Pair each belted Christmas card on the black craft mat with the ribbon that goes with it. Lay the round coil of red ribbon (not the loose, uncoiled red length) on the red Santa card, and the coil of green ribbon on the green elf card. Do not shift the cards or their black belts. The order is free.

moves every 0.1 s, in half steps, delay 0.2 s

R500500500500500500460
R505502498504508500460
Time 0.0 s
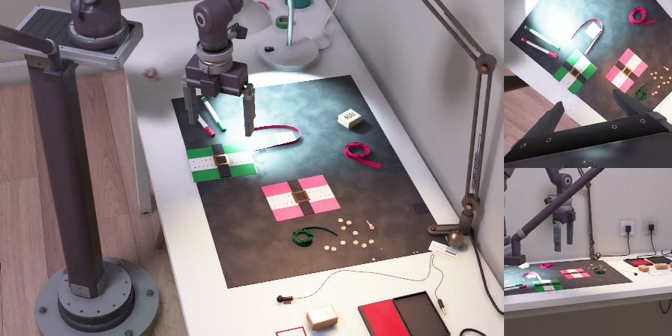C541 R495763580506600503593495464110e473645608

R514506493513520500460
R518510489520530500500
R519510487522532499460
R518510489523532497460
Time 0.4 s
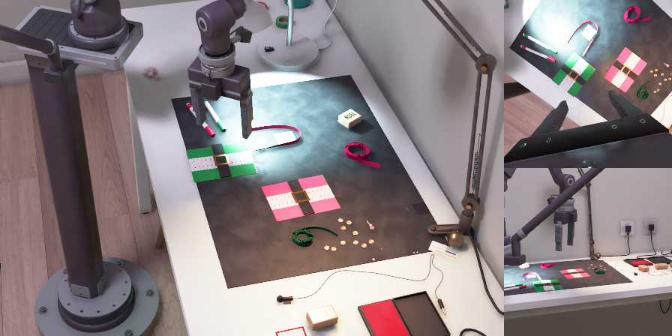C541 R497764578507599510588499453070e474648603

R518508489522532495500
R516508490522530495500
R516508490522530495500
R516508490523530493500
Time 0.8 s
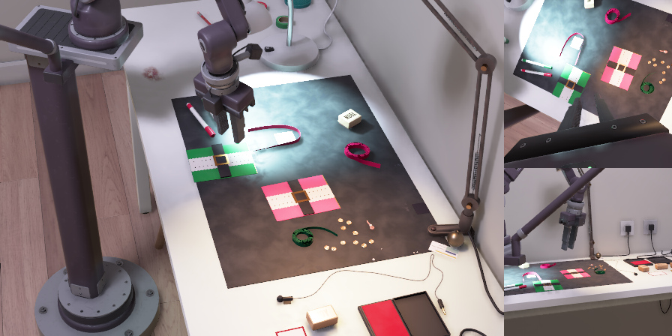C541 R500766576512597522577505436030e474652596

R517508488521532492500
R517508488522532490500
R515510487521530488500
R515508487521530488500
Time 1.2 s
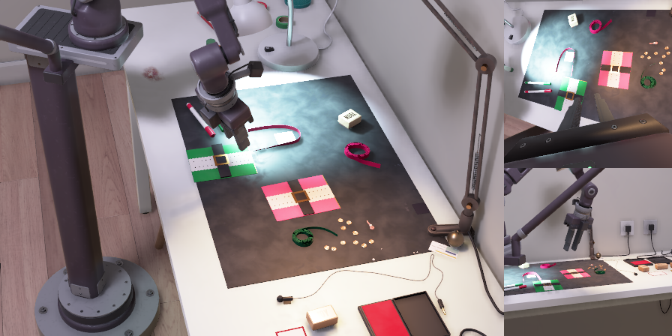C541 R504768574524591535560514421030e471659585

R517508488519530487500
R516510490518530484500
R515510487516530483500
R515510487515532483500
